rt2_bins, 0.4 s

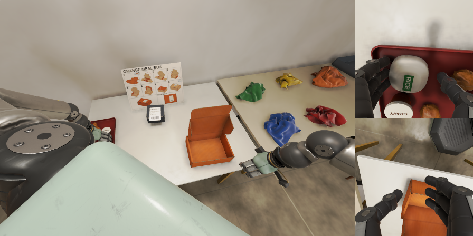R 460 -143 165, 10 18 -98, -88 48 0, 40, tips 0 -30 145, 23 28 147, 0 28 147, -23 28 147. L 188 645 28, 1 0 -100, -69 73 0, 85, tips 0 52 145, 23 -50 146, 0 -51 147, -23 -50 147. Base. Head 32 53. Camera 117 41 783, 51 32 -80, 52 -85 0

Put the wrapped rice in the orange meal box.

0 128 128 128 128 128 128 174 128 128 128 128 128 128 128 128 128 128 128 128 128 128 128 128 128 128 97 128 121 128 128 134 128 128 128 127 128 133 128 128 128 128 128 128
